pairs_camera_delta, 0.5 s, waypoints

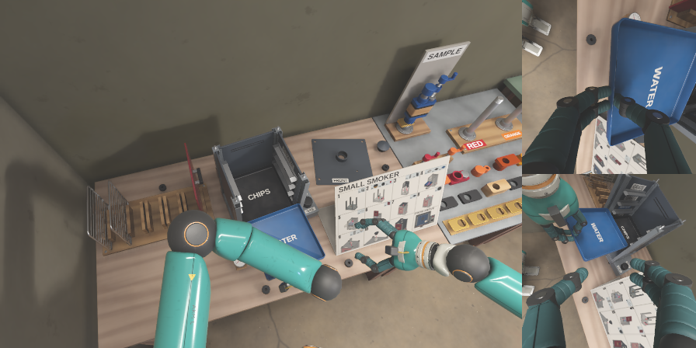R 258 172 787, -63 -2 78, 9 -99 5, 60, tips 0 -39 146, 12 38 146, -12 38 147. L 107 276 885, -13 19 97, -34 -93 13, 0, tips 0 11 144, 12 -4 145, -12 -4 145. Base. Camera 1109, 1 -51 -86

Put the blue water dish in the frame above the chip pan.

R: position x=+0 y=+0 z=+0 grip=+1 thumb thumb_x=+0 thumb_y=+0 thumb_z=+0 index index_x=+0 index_y=+0 index_z=+0 middle middle_x=+0 middle_y=+0 middle_z=+0 | L: position x=-18 y=-40 z=+23 rotation rx=+0.6 ry=-0.3 rz=+0.2 thumb thumb_x=+0 thumb_y=-32 thumb_z=-23 index index_x=+0 index_y=+19 index_z=-9 middle middle_x=+0 middle_y=+21 middle_z=-11 | base forward=+0 left=+0 turn_left=+0.0
